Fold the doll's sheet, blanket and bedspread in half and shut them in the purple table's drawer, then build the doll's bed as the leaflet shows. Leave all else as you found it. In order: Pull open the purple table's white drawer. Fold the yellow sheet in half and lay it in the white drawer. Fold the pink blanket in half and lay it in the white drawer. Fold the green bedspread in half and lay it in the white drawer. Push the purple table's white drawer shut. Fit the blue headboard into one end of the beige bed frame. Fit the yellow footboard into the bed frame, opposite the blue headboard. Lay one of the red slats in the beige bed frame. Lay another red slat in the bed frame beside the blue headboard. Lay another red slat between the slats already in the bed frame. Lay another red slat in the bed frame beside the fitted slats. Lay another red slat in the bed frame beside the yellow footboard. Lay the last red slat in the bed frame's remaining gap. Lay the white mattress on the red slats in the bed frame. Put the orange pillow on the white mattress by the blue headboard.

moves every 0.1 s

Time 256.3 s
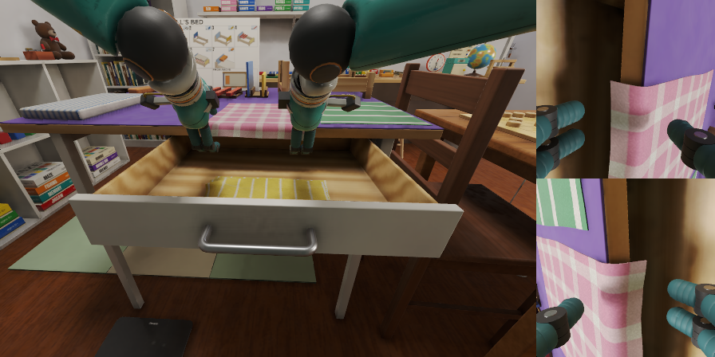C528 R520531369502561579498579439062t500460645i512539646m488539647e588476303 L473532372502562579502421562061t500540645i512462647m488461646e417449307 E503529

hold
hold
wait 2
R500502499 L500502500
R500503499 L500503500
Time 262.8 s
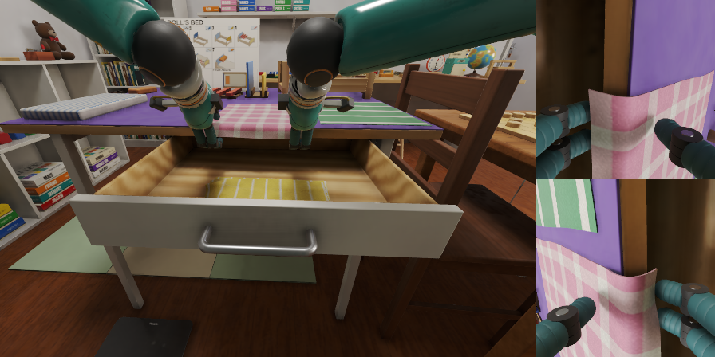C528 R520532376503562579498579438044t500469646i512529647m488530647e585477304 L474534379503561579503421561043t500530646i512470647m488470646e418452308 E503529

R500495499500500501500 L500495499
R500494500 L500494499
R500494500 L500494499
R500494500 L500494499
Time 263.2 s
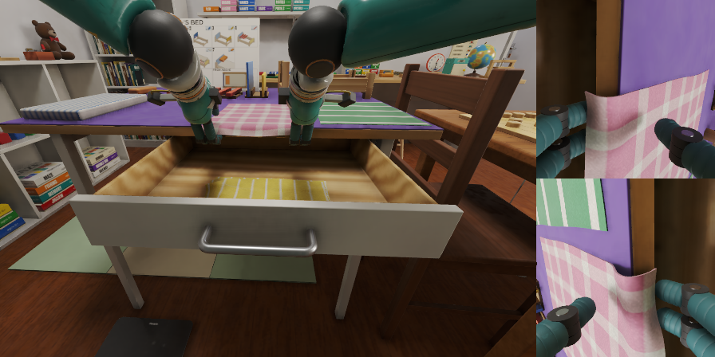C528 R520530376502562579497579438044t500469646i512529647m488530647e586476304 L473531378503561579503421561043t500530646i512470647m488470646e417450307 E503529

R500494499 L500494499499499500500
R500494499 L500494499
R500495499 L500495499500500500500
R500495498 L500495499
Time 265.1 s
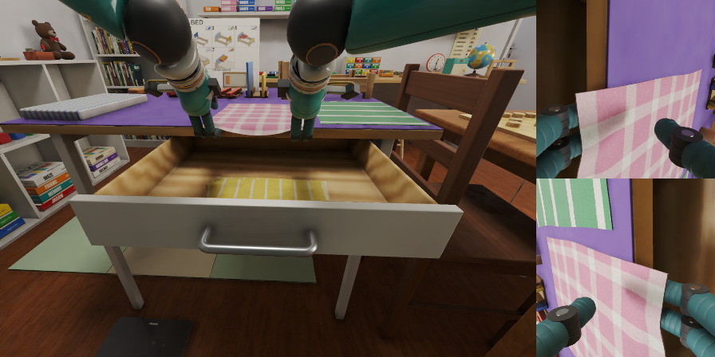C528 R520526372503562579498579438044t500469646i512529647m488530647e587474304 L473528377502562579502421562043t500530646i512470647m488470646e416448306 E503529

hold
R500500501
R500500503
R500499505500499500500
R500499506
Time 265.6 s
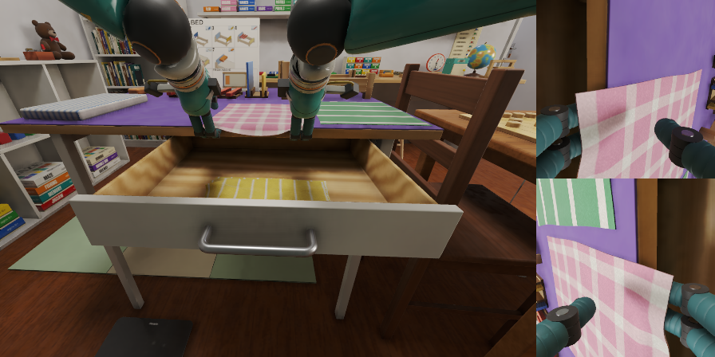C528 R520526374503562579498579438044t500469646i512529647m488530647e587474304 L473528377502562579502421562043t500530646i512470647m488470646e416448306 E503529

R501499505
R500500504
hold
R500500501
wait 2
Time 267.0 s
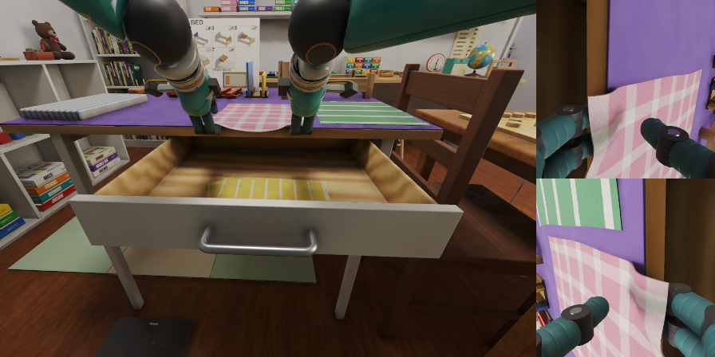C528 R520526375503562579498579438022t500480646i512517647m488519647e586474304 L473528377502562579502421562022t500519645i512480647m488480646e416448306 E503529

Rt500505500i500494500m500495500 Lt500495500i500505500
Rt500505500i500497500m500495500 Lt500495500i500505500m500505500
Rt500505500i500499499m500495500 Lt500495500i500505500m500505500
Rt500505500m500495500 Lt500495500i500499500m500505500
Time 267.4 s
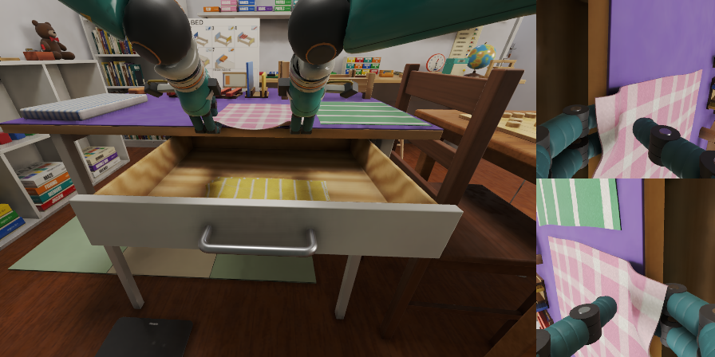C528 R520526375503562579498579438012t500486646i512515647m488514647e586474304 L473528377502562579502421562012t500513645i512484647m488484647e416448306 E503529

Rt500505500m500495500 Lt500495500i500499500m500499500
Rt500505500m500495500 Lt500495500
Rt500505500m500495500 Lt500495500
Rt500505500m500495500 Lt500495500
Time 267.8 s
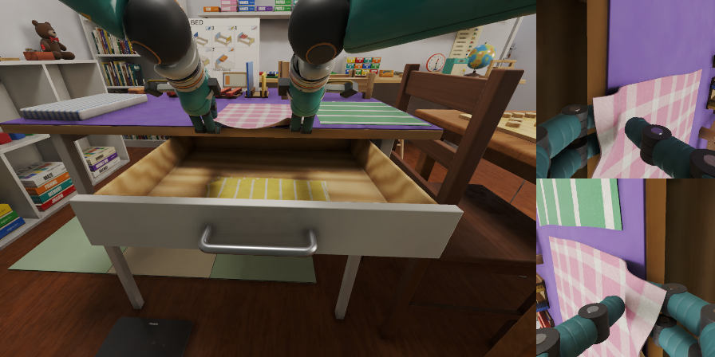C528 R520526375503562579498579438003t500491646i512515646m488509647e586474304 L473527377502562579502421562007t500507645i512483647m488483647e416448306 E503529

Rt500505500m500495500 Lt500495500
Rt500505500m500494500 Lt500495500
Rt500506500m500494500 Lt500498499i500503499m500503499
Rt500506498i500497499m500495498 Lt500496497i500506498m500506498
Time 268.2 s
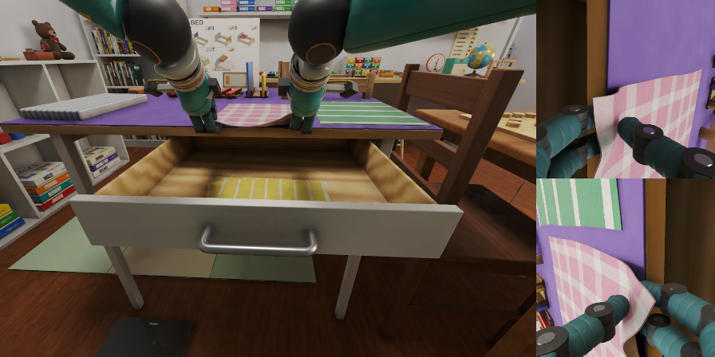C528 R520526375503562579498579438000t500494647i512515646m488506648e586474304 L473527377502562579502421562003t500503645i512483647m488483647e416448306 E503529

Rt500516491i500488496m500486493
Rt500526484i500480492m500478488 Lt500497499
Rt500527482i500480491m500475486 L500500500
R500501499
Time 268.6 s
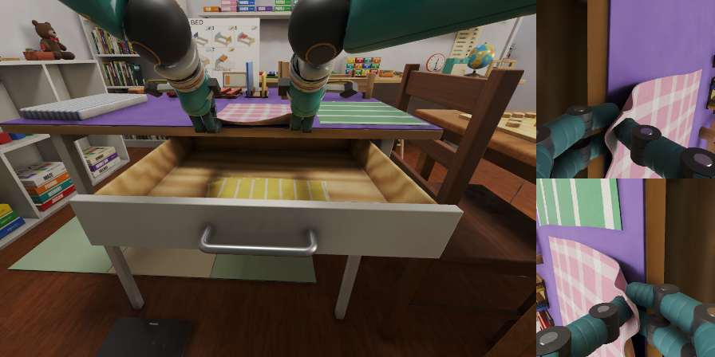C528 R520526375503562579498579438000t500498645i512508645m488506647e586474304 L473527377502562579502421562000t500500644i512487646m488486646e416448306 E503529

R500501498m500476487 L500501499
R500502498 L500502498t500498498i500503499m500503499
R500502498 Lt500497498i500504499m500504499
R500502498 L500501498t500496498i500505499
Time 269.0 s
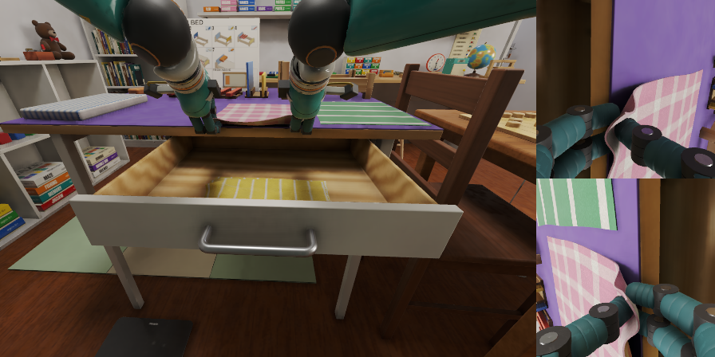C528 R520527374503562579498579438000t500498645i512508645m488506647e587474304 L473528377502562579502421562000t500501643i512488645m488488645e416448306 E503529

R500501498 L500501498t500495498m500505499
R500501498 Lt500494497i500505498
R500501498 L500501499t500493496i500506498m500506498
R500501498 L500502498t500492496i500507498
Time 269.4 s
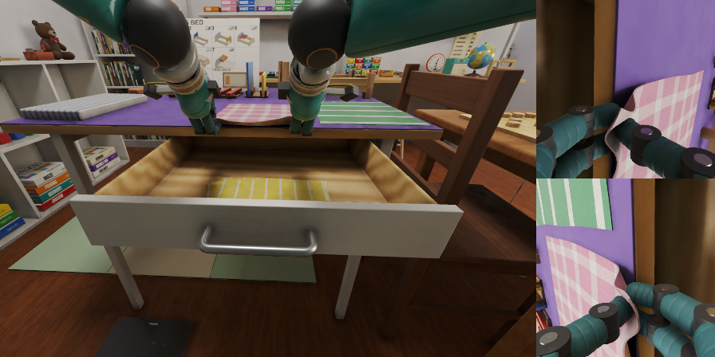C528 R520527373503562579498579438000t500498645i512508645m488506647e587475304 L473528376502562579502421562000t500500643i512488646m488488646e416448306 E503529

R500501498 Lt500491495i500507497m500507497
R500501498 L500501498i500508497m500508497
R500501499 Lt500490495
R500502499 L500501499t500489494i500509497m500509497
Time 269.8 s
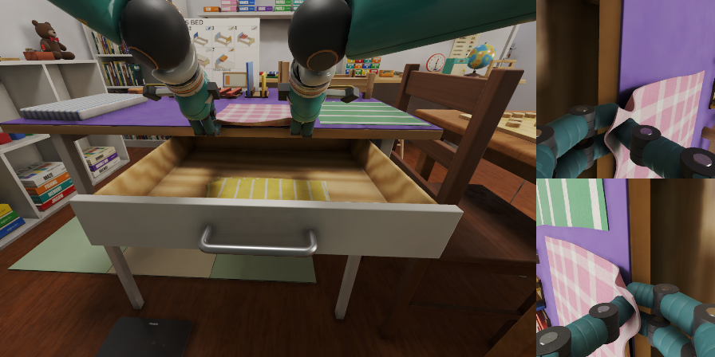C528 R520528373503562579498579438000t500498645i512508645m488506647e587475304 L473529375502562579502421562000t500500643i512489646m488488645e416449306 E503529

R500502498 L500502499i500509496
L500502498t500488493i500510496m500510496
R500500499 Lt500487493i500511496m500511496
Lt500486492i500511495
Lt500485491i500512495m500512495
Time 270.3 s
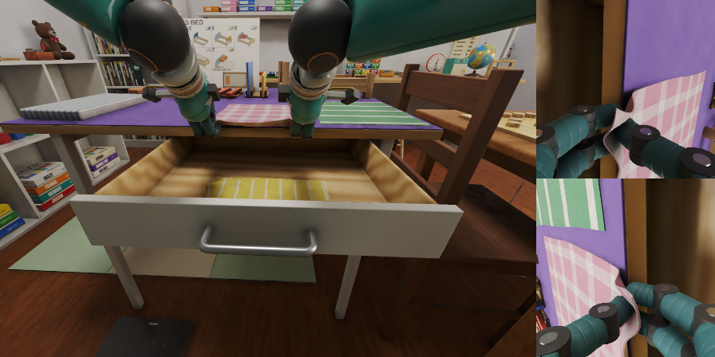C528 R520528372503562579498579438000t500498645i512508645m488506647e587475303 L473529375502562579502421562000t500500643i512489646m488489645e416449306 E503529

Li500513495m500513495
Lt500484490i500513494m500513494
Lt500483490i500514494m500514494
Lt500483489
Lt500482488i500515493m500515493
Lt500481488
Li500516493m500516493
Lt500480487i500516492
Lt500480486i500517492m500517492
Lt500479486m500518492
hold
hold
Li500517492
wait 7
R500500499 L500499499
R499498499 L500498499499500500500
R499496498499500500500 L500496498e500493499
R499493497498500501500 L500493497498500500500e499490498
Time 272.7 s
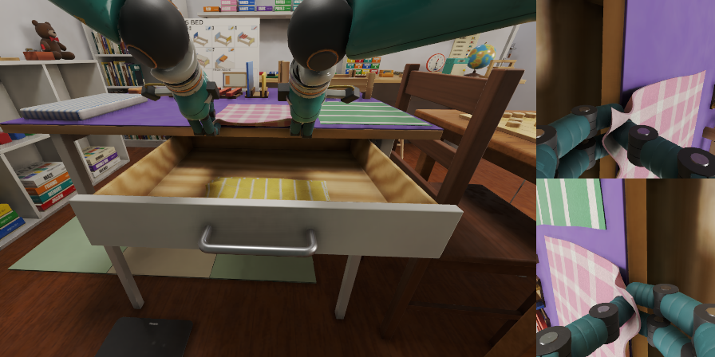C528 R520528372503562579498579438000t500498645i512508645m488506647e587475304 L473529374502562578502422562000t500498643i512491645m488490645e416448306 E503529

R500491497497500501500 L501491495497500500500e499489498
R500489496496500500500 L501489495496500500500e498487497
R499487495495500500500e500493501 L500487494496500500500e497486496
R498482496496500500500e501485502 L501483495496500500500
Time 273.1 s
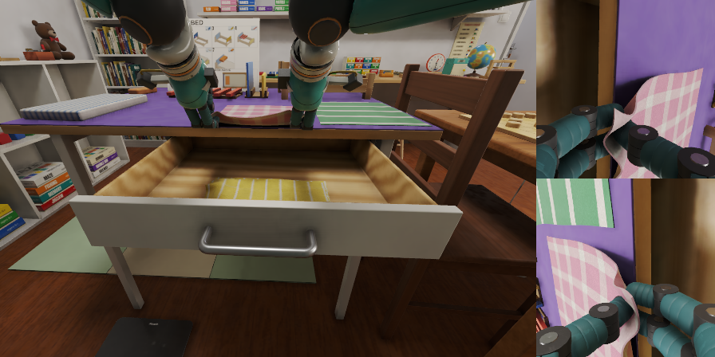C528 R520524370502565576498576435000t500498645i512508645m488506647e588472304 L474525372503566575502425566000t500498643i512491645m488490645e415442305 E503529

R499484496494500500500 L500484494494500500500
R500479498494500500500 L501479497494500500500
R501479498494500500500 L501479498494500500500
R501480498494500501500 L501480498494500500500e501481494
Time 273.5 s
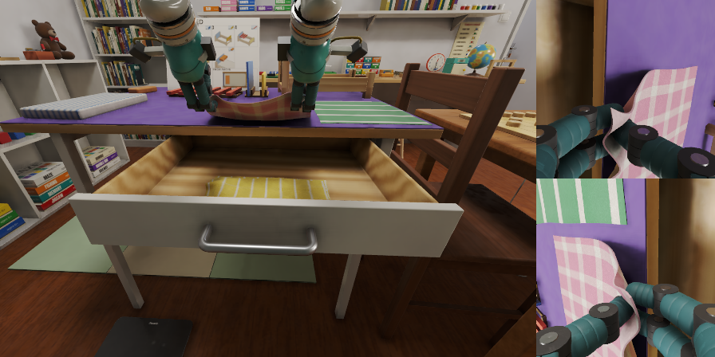C528 R519514368502572569498569428000t500498645i512508645m488506647e588464304 L474515370503572569502431572000t500498643i512491645m488490645e414435302 E503529

R500480499494500501500 L501479498494500500500
R500479499494501500500 L501479499493500501500
R501480499494501500500 L501480499493500501500
R501478499494500500500 L501478499494500500500
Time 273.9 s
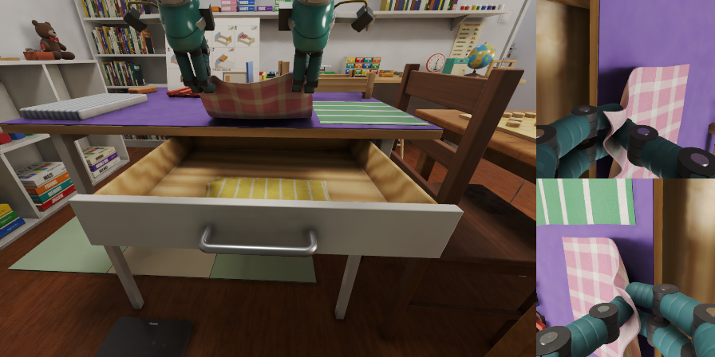C528 R519506367502578563497563422000t500498645i512508645m488506647e588459305 L474507369502578562503438578000t500498643i512491645m488490645e414429300 E503529

R501478499494500500500 L500479499494500500500
R501478500494500500500 L500479499494500500500e501487494
R501479500494500500500 L501479499494500500500
R501479499494500501500 L501478499494500500500
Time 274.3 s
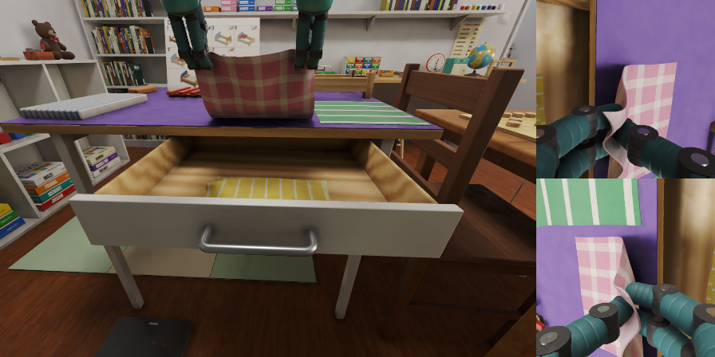C528 R520497367502583556497556417000t500498645i512508644m488505647e587453305 L474498369502583555502445583000t500498643i512491645m488490645e414423297 E503529

R500479499494500501500 L501479499495500501500
R501479499495500500500 L500479499495500501500
R500479499495500500500 L501478499495500500500
R501478499495500500500 L501478499495500500500
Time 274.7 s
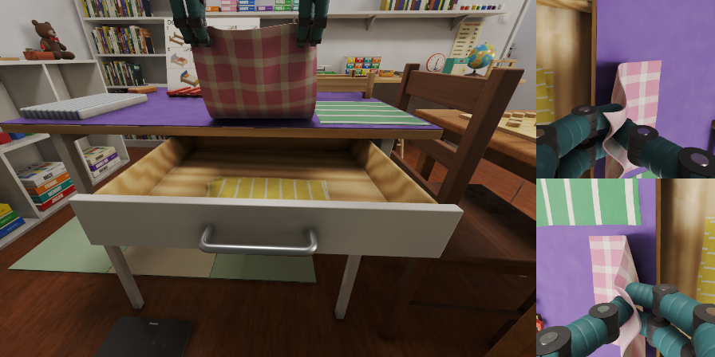C528 R520488366501587549497549413000t500498645i512508644m488505647e585448305 L475489368502587549503451587000t500498643i512491645m488490645e415421296 E503529

R501477499495500500500 L501478498495500500500
R500477498495500500500 L501477498495500500500
R500477498495500500500 L501477499495500501500
R501477499495500500500 L501477499495500501500e508491498
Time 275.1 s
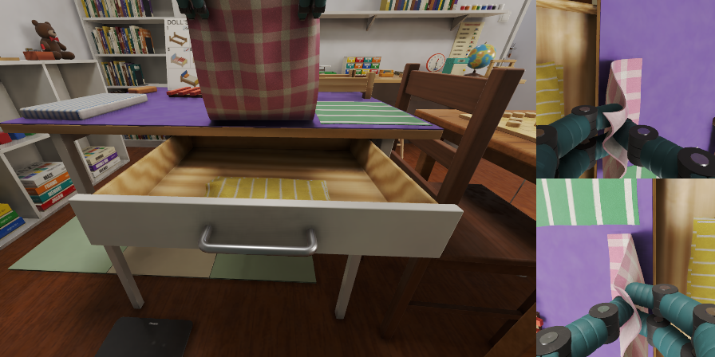C528 R520478365501591542497542409000t500498645i512508644m488505647e582443304 L475479367502591542503458591000t500498643i512491645m488490645e417418295 E503529

R501478499496500500500 L501478499495500500500
R501478498496500500500 L501478498495500500500
R500480498495500500500 L500481498495500500500
R500481498495501500500 L500481498496500500500
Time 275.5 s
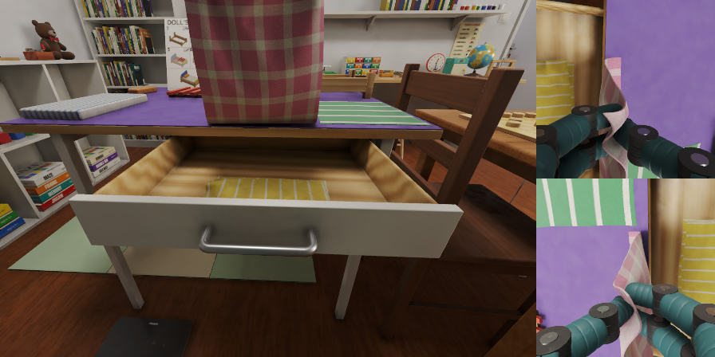C528 R521469364501593536497536407000t500498645i512508644m488505647e578439304 L475470366502594535503465593000t500498643i512491645m488490645e419415295 E503529

R501483497495501500500 L501483497496500501500
R501485496496500500500 L501484495495500501500
R501486492495500501500 L501486492495500500500
R501487487495500501500 L501488488495500500500
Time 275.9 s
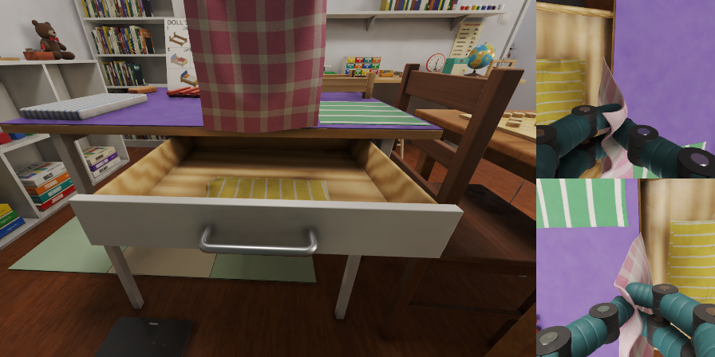C528 R521462362501596529497529404000t500498645i512508644m488505647e575435303 L476463364501596529503471596000t500498643i512491645m488490645e422414294 E503529

R501488483495500500500e502490496 L501488483495500500500
R501490480495500500500e505486494 L501489480495500500500
R501492479496500500500e508486493 L501493478495500500500
R500495479497500500500e509487493 L501496479496500501500
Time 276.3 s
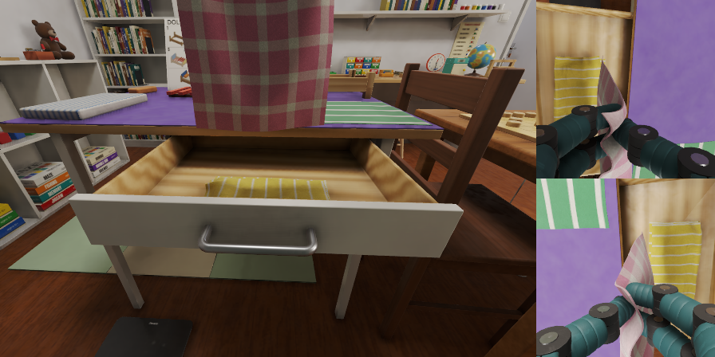C528 R522458354500597523497523403000t500498645i512508644m488505647e578430301 L476459356501597522503478597000t500498643i512491645m488490645e421411292 E503529

R500500480497500500500e510489493 L500500479
R501502480497500500500e511493494 L500503479498500500500
R500505479 L500505479498500500500e488504498
R500507479498500500500 L500507480498500500500
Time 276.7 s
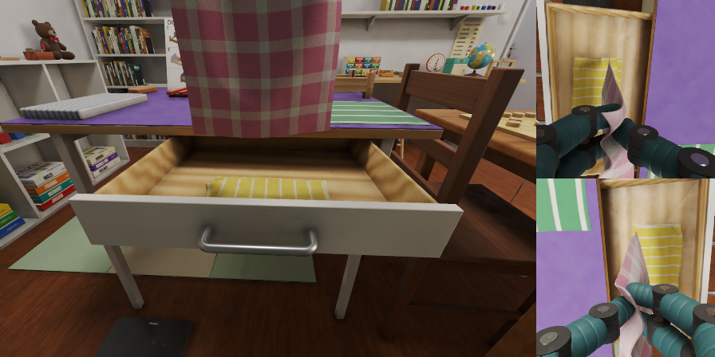C528 R522459345501598520497520402000t500498645i512508644m488505647e582427299 L476460347501598519503481598000t500498643i512491645m488490645e417411290 E503529

R499508480498500501500 L500509481498500500500
R500510481 L500510481
R500510483499500500500 L500510483
R500511486 L500511485
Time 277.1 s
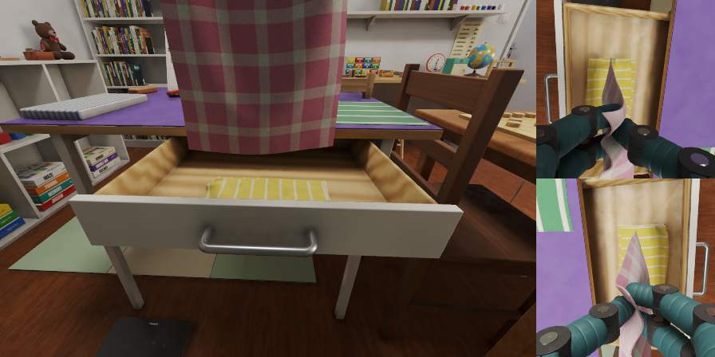C528 R522463336500598519496519402000t500498645i512508644m488505647e587428298 L476464339501598518503482598000t500498643i512491645m488490645e412412288 E503529

R499512489499500500500 L500512488
R499514491 L500513491499500500500
R500513493 L499514494
R500512495 L499513495
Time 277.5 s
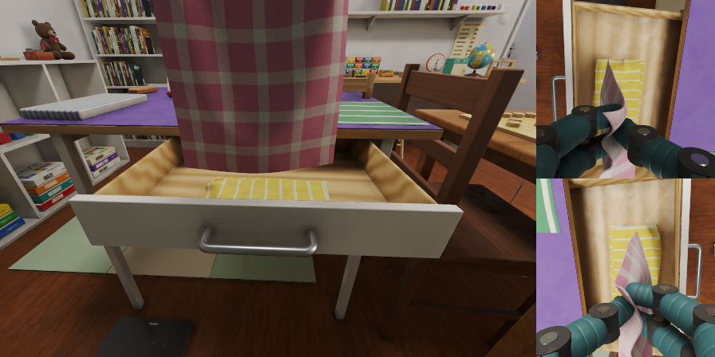C528 R522468332500598518496518402000t500498645i512508644m488505647e589431298 L476469334501598517503483598000t500498643i512491645m488490645e410413288 E503529

R500510496 L500510496
R500509497 L500508497
R500506498 L500506498
R500504499 L500504499
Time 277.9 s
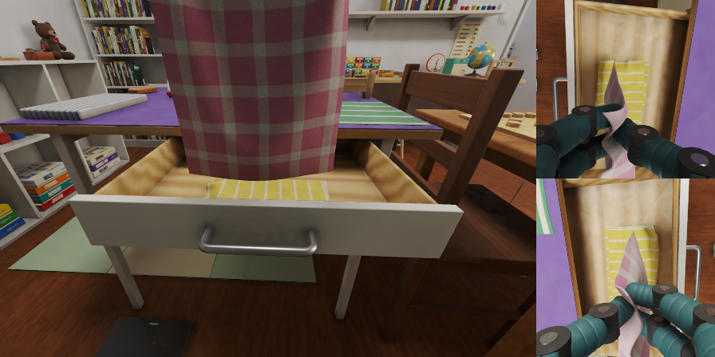C528 R522472331500598518496518402000t500498645i512508644m488505647e590433299 L476473333501599517503483598000t500498643i512491645m488490645e409414288 E503529

hold
hold
hold
hold
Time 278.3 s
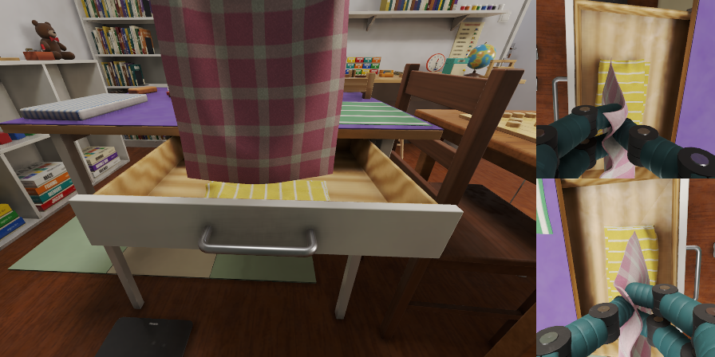C528 R522473331500598518496518402000t500498645i512508644m488505647e590433299 L476474333501599517503483598000t500498643i512491645m488490645e409414288 E503529

hold
L500501500
R500502499 L500502499
R499504498499500500500 L500504498
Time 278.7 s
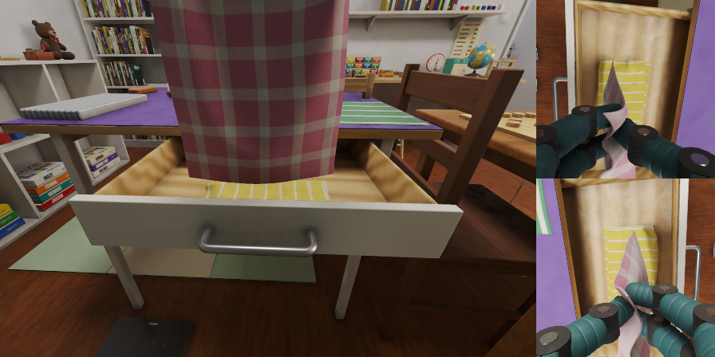C528 R522473331500598518496518402000t500498645i512508644m488505647e590433299 L476474333501599517503483598000t500498643i512491645m488490645e409414288 E503529

R500505497 L500505498499500500500
R500507497498499500500 L499507498
R500509497 L499509497499500500500
R500511498498500500500 L500511497498500500500
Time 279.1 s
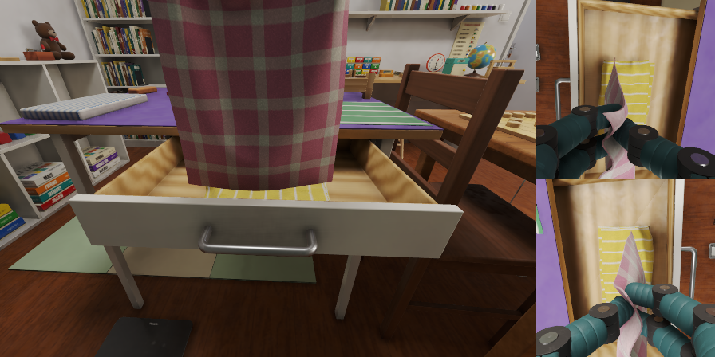C528 R522476329500599516497516401000t500498645i512508644m488505647e591435299 L476477331501599516503484599000t500498643i512491645m488490645e408415289 E503529

R500511499498500500500e501503500 L500512499e502501502
R500513501498500500500e502503500 L500513501498500501500
R500513503498500500500 L500513503498500501500
R501514506498500500500 L500513507498500500500
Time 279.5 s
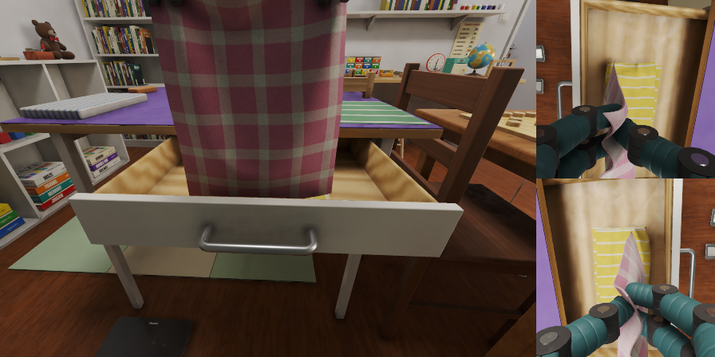C528 R522481330500599512497512401000t500498645i512508644m488505647e591436300 L476482332500599513503487599000t500498643i512491645m488490645e409416290 E503529

R501513510498500500500 L500513510498500500500
R501513511 L500513511
R500512511499500500500 L501513511499500500500
R500512511 L501512511
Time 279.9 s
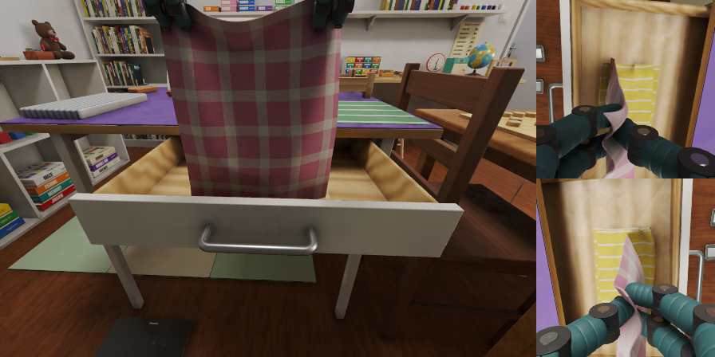C528 R522486334501599511497511401000t500498645i512508644m488505647e590439301 L476487336500599511503489599000t500498643i512491645m488490645e411419293 E503529

R500512511499500500500 L500512510499500500500
R501512511 L500511511
R501512511 L501512511
R501512511 L501511511
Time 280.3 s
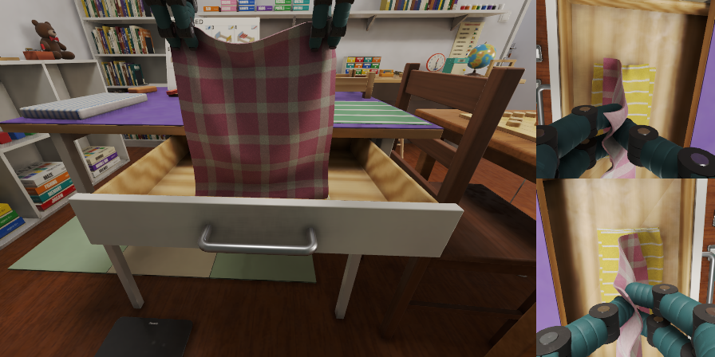C528 R522491339501600509497509400000t500498645i512508644m488505647e589443302 L476492341500600510503490599000t500498643i512491645m488490645e413422296 E503529

R501511511 L500511511
R501511511 L500511511499500500500
R500512510499500500500 L501512511
R500512511 L501512511
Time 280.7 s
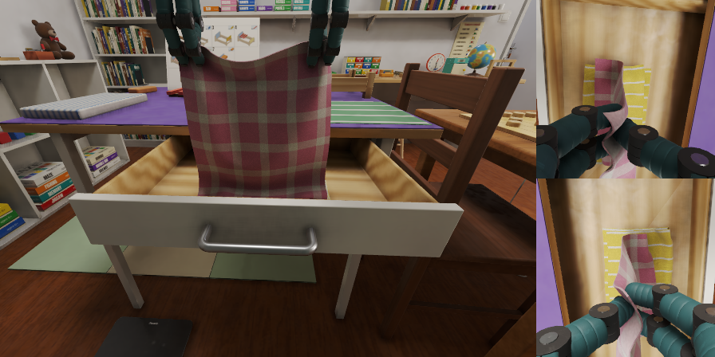C528 R522497344500600508497508400000t500498645i512508644m488505647e587446304 L477498346500600509503491600000t500498643i512491645m488490645e416426299 E503529

R501511511 L500511511e506503504
R501512510 L500511511
R501512510 L501511511
R501512511 L500512511
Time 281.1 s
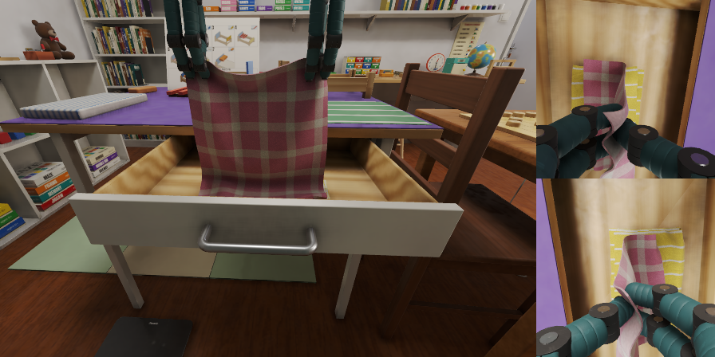C528 R522502349500600508497508400000t500498645i512508644m488505647e585449305 L477503351500600509503491600000t500498643i512491645m488490645e418428301 E503529

R500511511 L500512511
R500512511 L500512510
R500512510 L501512510
R501513510e496503501 L501512510
